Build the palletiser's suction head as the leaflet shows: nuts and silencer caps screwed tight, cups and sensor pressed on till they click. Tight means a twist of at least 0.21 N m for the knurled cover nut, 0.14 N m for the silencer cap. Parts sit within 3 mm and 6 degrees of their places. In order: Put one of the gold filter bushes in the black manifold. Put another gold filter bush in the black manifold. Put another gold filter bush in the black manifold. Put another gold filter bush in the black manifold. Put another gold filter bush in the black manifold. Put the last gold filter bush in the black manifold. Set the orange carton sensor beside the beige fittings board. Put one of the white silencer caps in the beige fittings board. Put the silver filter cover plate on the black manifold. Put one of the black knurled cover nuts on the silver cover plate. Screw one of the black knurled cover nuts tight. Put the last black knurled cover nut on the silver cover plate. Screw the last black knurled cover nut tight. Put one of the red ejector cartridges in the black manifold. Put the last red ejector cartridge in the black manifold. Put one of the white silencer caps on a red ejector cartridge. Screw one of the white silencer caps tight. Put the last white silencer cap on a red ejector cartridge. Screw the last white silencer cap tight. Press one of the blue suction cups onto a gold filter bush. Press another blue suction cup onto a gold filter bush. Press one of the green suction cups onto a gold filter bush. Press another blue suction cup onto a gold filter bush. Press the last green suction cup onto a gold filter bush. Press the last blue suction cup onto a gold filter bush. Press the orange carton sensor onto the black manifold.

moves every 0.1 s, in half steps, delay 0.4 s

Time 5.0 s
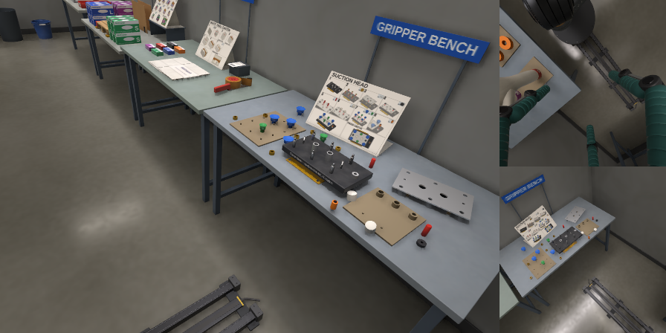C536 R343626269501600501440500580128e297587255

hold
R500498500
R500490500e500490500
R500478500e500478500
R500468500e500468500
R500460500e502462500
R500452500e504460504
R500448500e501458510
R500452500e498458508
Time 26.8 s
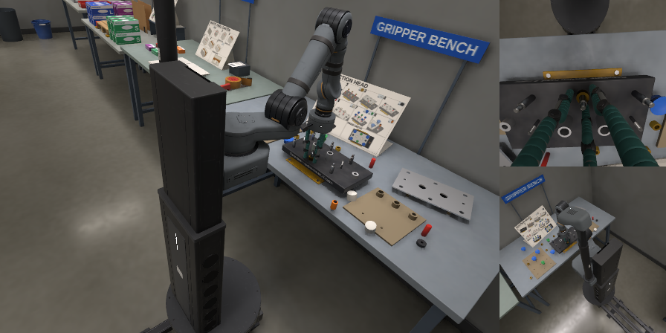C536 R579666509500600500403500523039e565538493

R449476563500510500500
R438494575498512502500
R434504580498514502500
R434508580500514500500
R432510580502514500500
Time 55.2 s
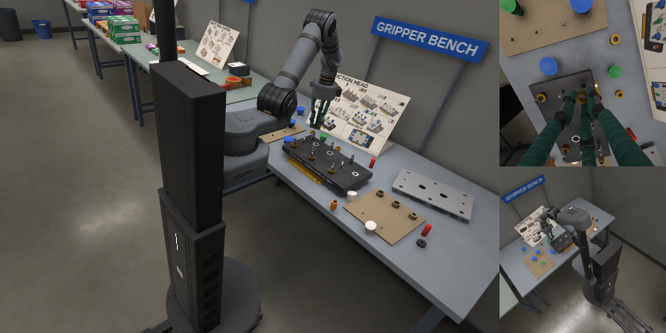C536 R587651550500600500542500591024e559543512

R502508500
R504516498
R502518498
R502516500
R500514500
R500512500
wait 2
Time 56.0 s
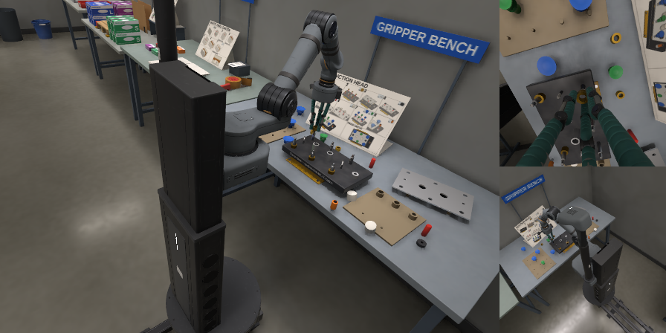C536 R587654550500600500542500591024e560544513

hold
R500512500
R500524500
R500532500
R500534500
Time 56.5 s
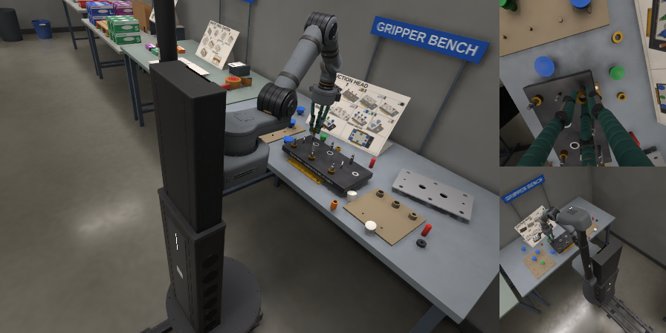C536 R587656550500600500542500591024e561545514

R500530500
R500524500
R500518500
R500514500500500500515
hold
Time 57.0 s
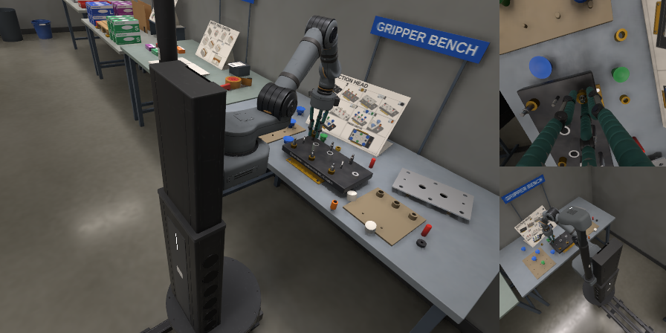C536 R587663550500600499542501591024e563549516

hold
hold
hold
hold
R502498502500500500508
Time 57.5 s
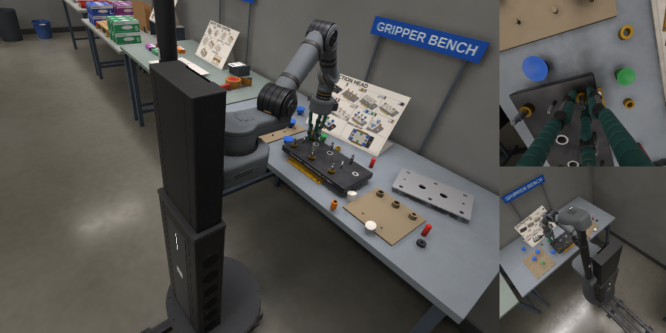C536 R587667550500600499542501591028e564551518

R503486510
R505476522502500498500
R511480551504498498500
R518490583504496498500
R523500599504496496500
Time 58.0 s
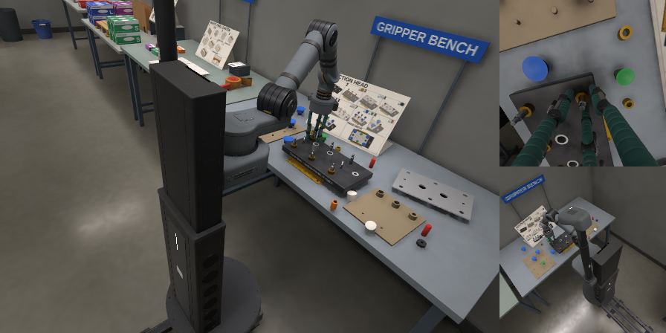C536 R588667550500600500542501591041e564551517

R524502605506496494500
R523502599508494494500
R521506589508496496500
R517520563506498496500
R512532537
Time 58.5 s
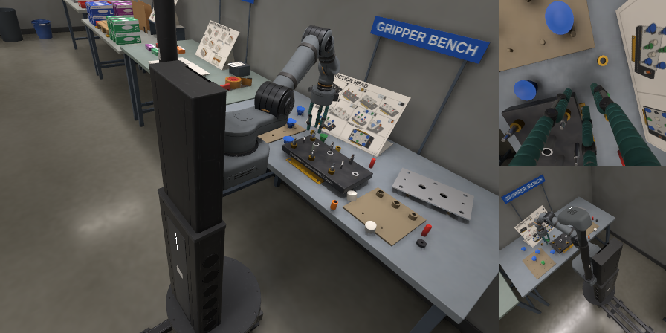C536 R592663569502600503540497592047e562557524

R507530518
R504522506
R502512502
hold
hold
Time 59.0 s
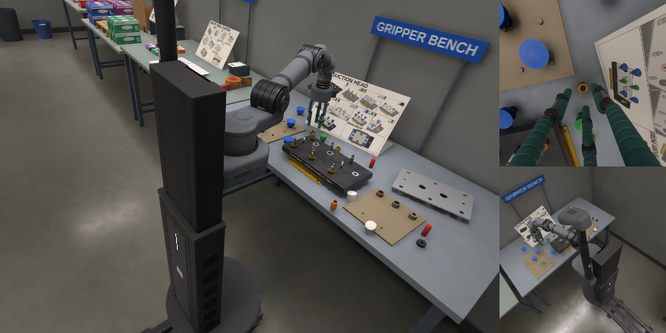C536 R596668587505600506538493592047e562576535

hold
hold
R500514502
R498530502
R498536500
R500532502
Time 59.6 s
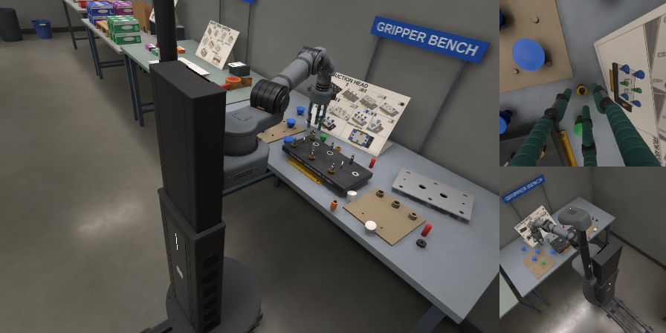C536 R596670587505600507537492592047e562578536

R502524502
R500516502
hold
hold
R502502500500500500472
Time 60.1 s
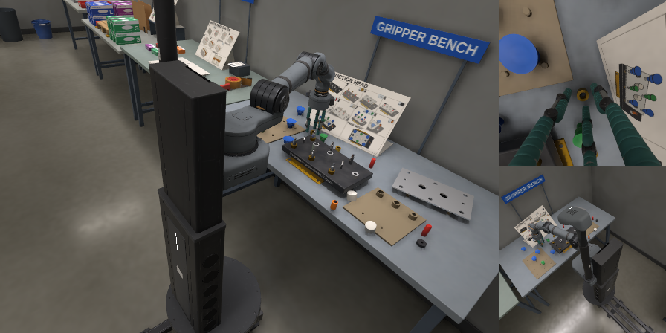C536 R596678587505600507538492592047e562583537

hold
R502500500
hold
hold
hold
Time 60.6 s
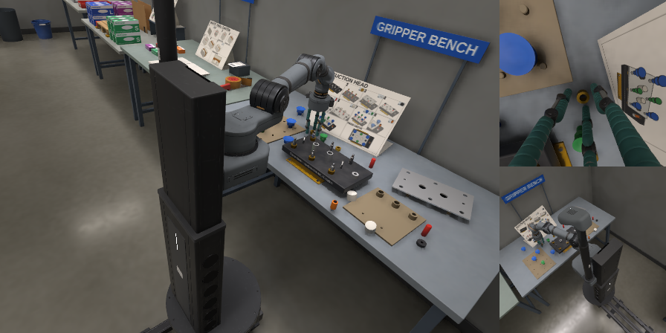C536 R596679588505600507537492592044e562585537

hold
R500500500500500500493
R500498500500500500504
R500484500
R500468494
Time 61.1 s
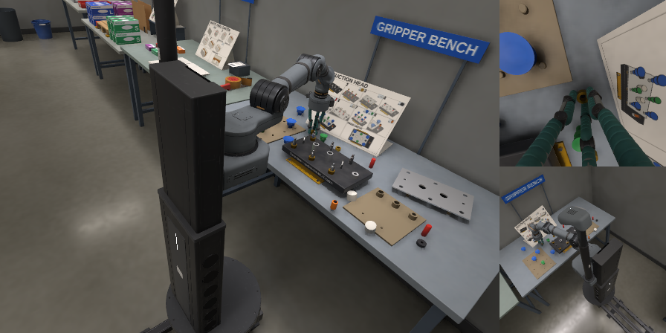C536 R596679588505600507538492592024e563585537

R503456476
R506450456498500502500
R508452431
R509458415496500504500
R511462409494500504500
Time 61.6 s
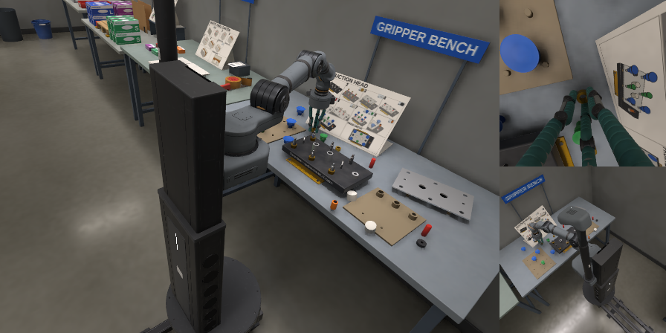C536 R596674587505600507537492592024e562581536

R511462409494500504500
R511462409494500504500
R511462409e513452437
R511464409494500504500e513458435
R511464409
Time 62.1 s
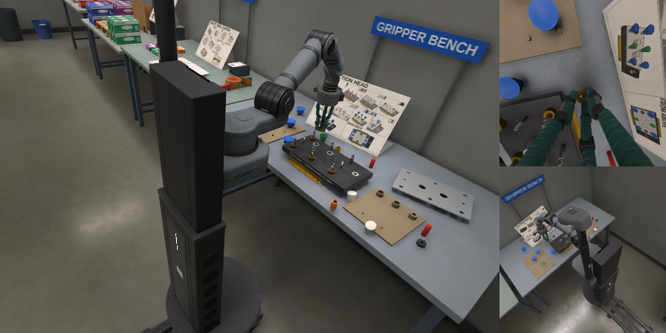C536 R599662566504600505537494593024e566560524

R511464413496500504500
R510466419494500504500
R509480435
R508496454
R505508476
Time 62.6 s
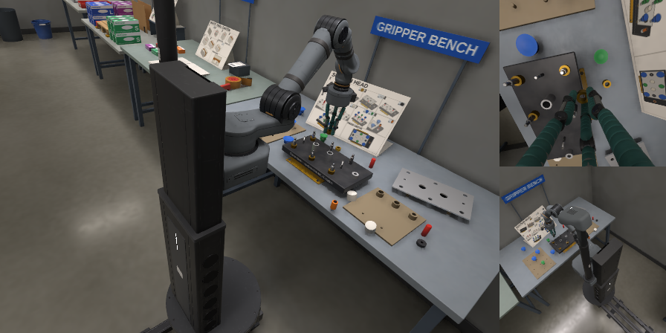C536 R602652541502600503537497593024e568546506

R502512492
R500508500
hold
R500500500
hold
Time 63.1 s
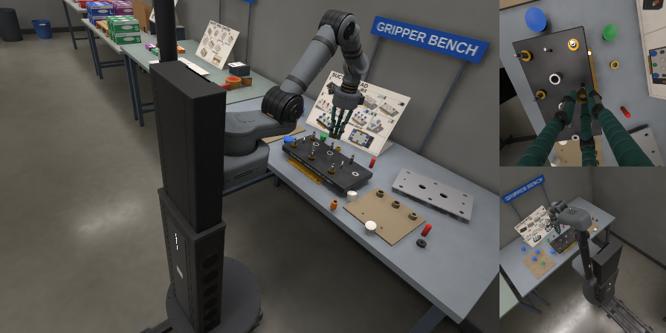C536 R604650528500600500537500593024e569540496

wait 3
R500510500
R500518498
R500520498
R500518498
R500516500
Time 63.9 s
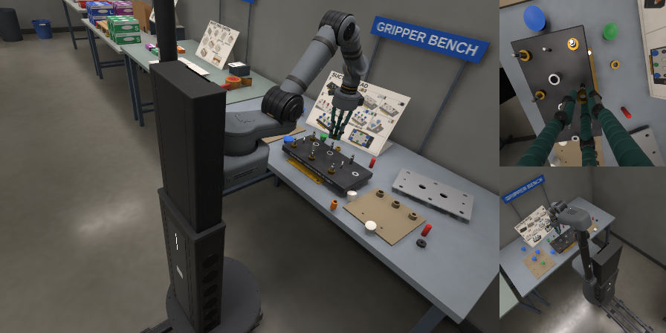C536 R604651528500600500537500593024e569541497

R500512500
R500506500
hold
hold
R500512500
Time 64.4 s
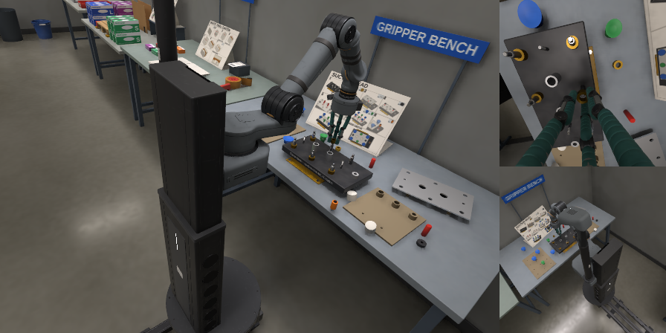C536 R604656528500600500537500593024e571543498

R500524500
R500530500
R500532500
R500530500
R500526500
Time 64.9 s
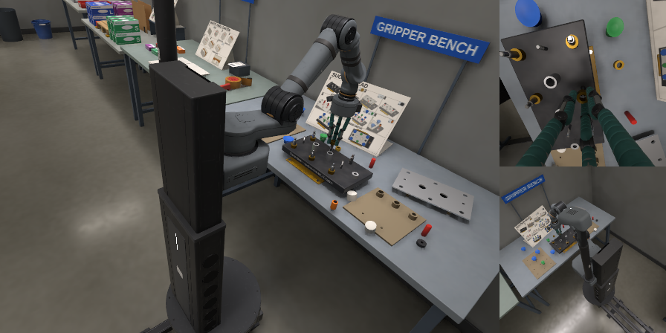C536 R604658528500600500537500593024e572544499

R500520500
R500514500500500500515
hold
hold
hold
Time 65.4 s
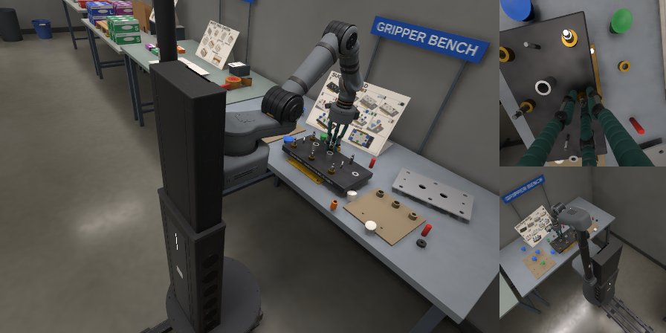C536 R604666528500600500537500593024e575548501

R500498500500500500507
R502488504
R509478512
R522480533
R535488556
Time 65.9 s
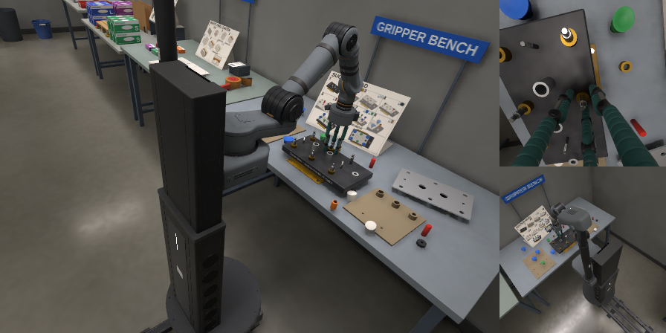C536 R604667528500600500537500593040e575549502

R544496572
R548500574
R544506566
R535512554
R522524535
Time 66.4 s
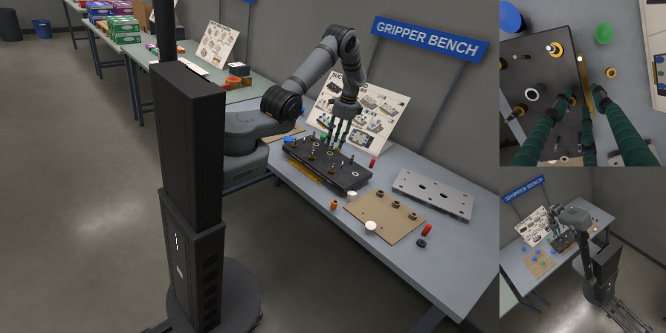C536 R610663537499600500537500593046e576552505

R513530517
R506526508
R504516504
R502508500
hold
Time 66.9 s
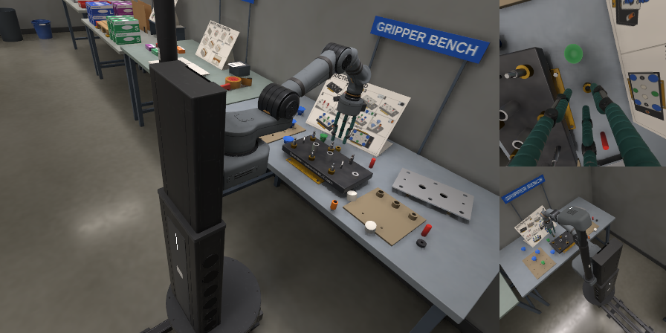C536 R618667551499600499538501593046e580568514

R500500500
hold
hold
R508514500
R514530499
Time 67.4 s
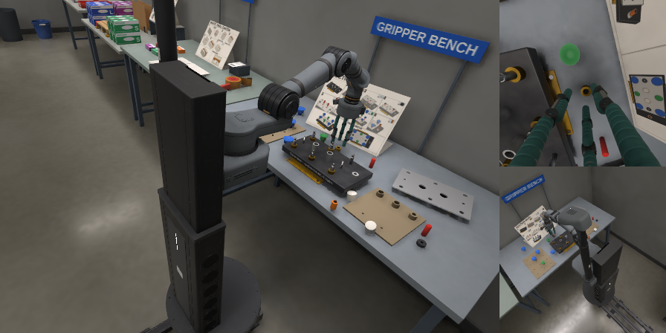C536 R619670551500600500538500593046e580571515

R512538499
R506536502
R502528500
R500518500
R500510500
hold
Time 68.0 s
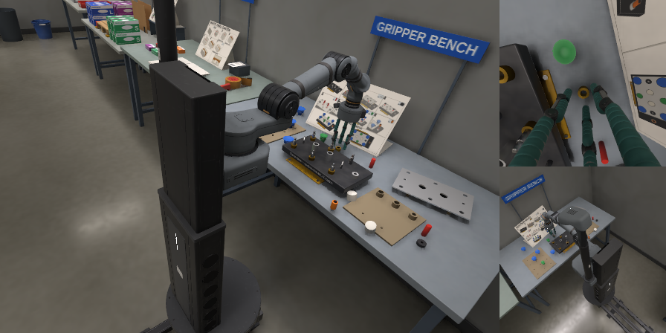C536 R621675551499600500538501593046e582576516

hold
R500500500500500500473
hold
hold
hold
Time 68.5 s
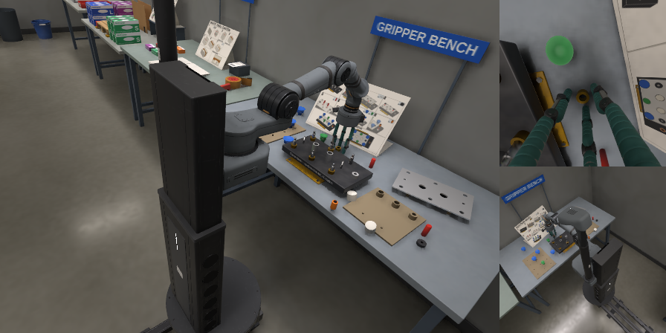C536 R621680551500600500538500593046e583579516

hold
hold
hold
R500500500500500500493
R500496500500500500504
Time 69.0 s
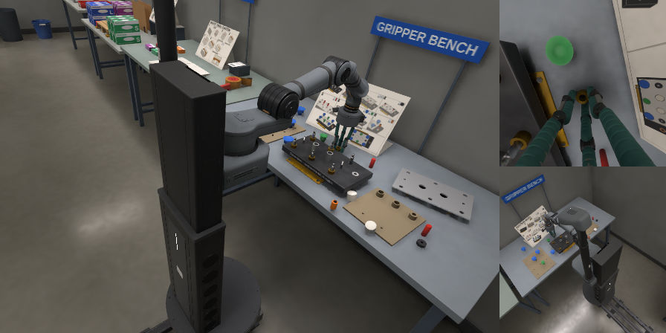C536 R621680551500600500538500593025e583579516

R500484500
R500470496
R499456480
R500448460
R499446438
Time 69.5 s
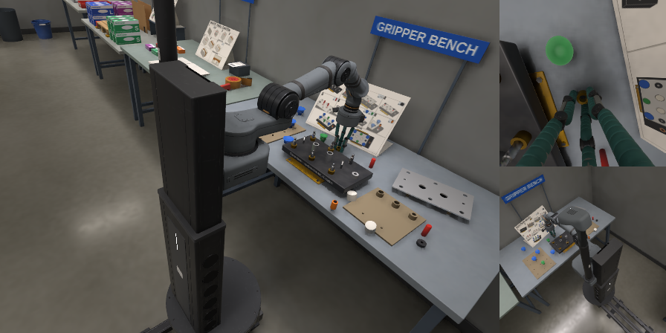C536 R621679551500600500538500593024e583579516

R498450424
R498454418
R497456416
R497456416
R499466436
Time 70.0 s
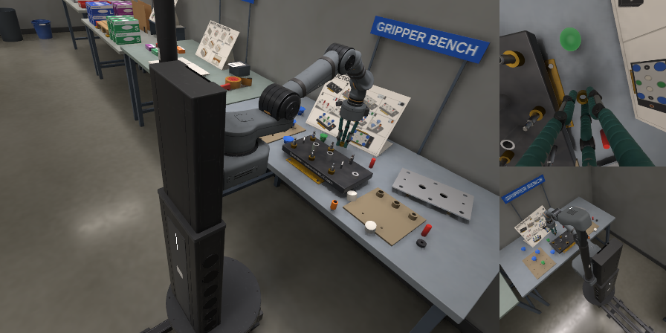C536 R621668543501600500537500593025e582565510

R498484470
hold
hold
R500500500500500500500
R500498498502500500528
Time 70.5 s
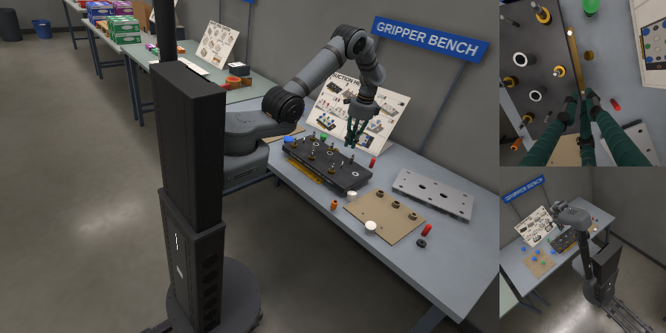C536 R621656522501600501538499593018e580549494

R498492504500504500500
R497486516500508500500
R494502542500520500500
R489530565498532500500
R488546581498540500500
